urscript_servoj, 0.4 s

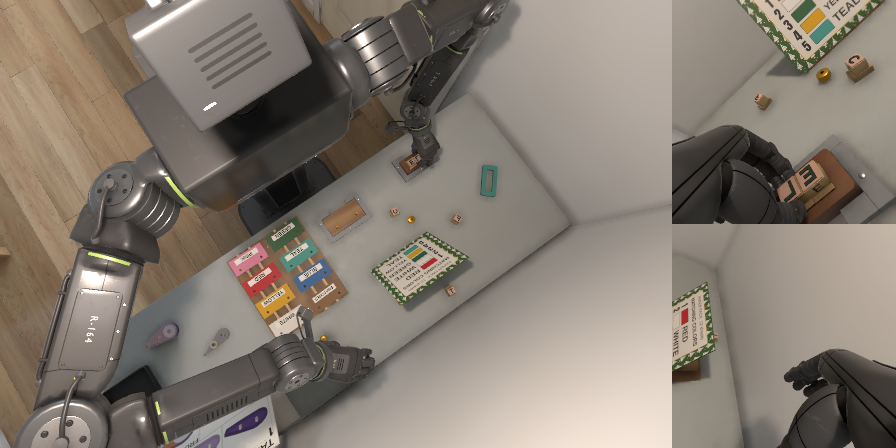R joints 105 45 -124 123 -126 37 -127, 457 -85 343, 0 0 -100, 72 69 0, 81, tips 13 -10 103, 18 89 104, 3 90 105, -11 90 102, -24 88 86. L joints -25 72 -61 100 -62 -39 138, 162 385 36, 0 -1 -100, -100 -3 0, 14, tips 13 -27 104, 20 -53 105, 5 -53 105, -9 -36 47, -19 -35 43. Torso joints 880. Base. Camera 326 -28 1162, -12 8 -99, 55 84 1
servoj([1.8363, 0.7827, -2.1665, 2.1464, -2.1988, 0.6375, -2.2118]) # right
rq_move(0) # right
set_thumb([0.013, -0.010, 0.103]) # right
set_index([0.018, 0.089, 0.104]) # right
set_middle([0.003, 0.090, 0.105]) # right
set_ring([-0.011, 0.090, 0.102]) # right
set_little([-0.024, 0.088, 0.086]) # right
servoj([-0.4332, 1.2574, -1.0622, 1.7432, -1.0867, -0.6786, 2.4033]) # left
rq_move(211) # left
set_thumb([0.013, -0.027, 0.104]) # left
set_index([0.020, -0.053, 0.105]) # left
set_middle([0.005, -0.053, 0.105]) # left
set_ring([-0.009, -0.036, 0.047]) # left
set_little([-0.019, -0.035, 0.043]) # left
set_torso([0.880])
set_base([0.000, 0.000, 0.0000])

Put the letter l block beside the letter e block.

servoj([-0.4334, 1.2569, -1.0625, 1.7433, -1.0874, -0.6796, 2.4041]) # left
rq_move(190) # left
set_thumb([0.013, -0.023, 0.105]) # left
set_index([0.020, -0.057, 0.105]) # left
set_middle([0.005, -0.057, 0.105]) # left
set_little([-0.018, -0.035, 0.043]) # left
set_base([0.000, 0.000, 0.0004])
